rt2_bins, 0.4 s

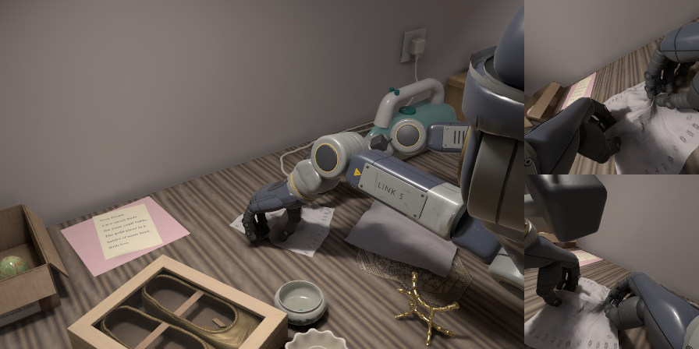R 567 -36 27, 10 57 -82, 91 28 30, 1, tips 17 44 122, 21 59 125, 4 60 124, -12 55 121, -28 57 109. L 534 67 14, 4 1 -100, -94 -34 -4, 24, tips 16 -32 122, 21 -69 125, 4 -71 125, -12 -67 122, -28 -69 109. Camera -20 550 572, 67 -55 -51, -64 -77 -2

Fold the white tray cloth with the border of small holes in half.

0 128 128 128 128 128 128 255 128 128 128 128 128 128 128 128 128 128 128 128 128 128 128 127 127 128 128 128 128 157 128 133 129 128 125 128 128 127 128 128 122 128 128 122 128
